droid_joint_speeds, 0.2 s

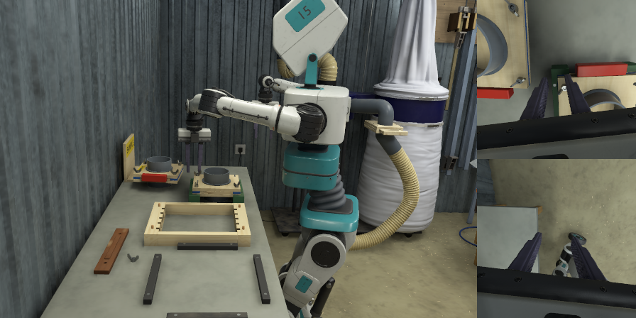R joints 119 94 -105 124 -84 103 -72, 310 -420 170, -1 0 -100, -98 -21 0, 60. L joints 98 0 -107 65 -75 78 -4, 515 -26 92, 0 0 -100, -91 -41 0, 34. Torso joints 362. Base. Camera -70 1545 608, 24 -93 -27, -97 -26 4

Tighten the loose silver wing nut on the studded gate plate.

[0.01, -0.01, 0.01, 0.00, 0.01, 0.01, 0.01, 0.53, 0.18, 0.36, -0.15, 0.66, 0.04, -0.17, 0.50, 0.73, -0.004, 0.000, 0.000, 0.00]
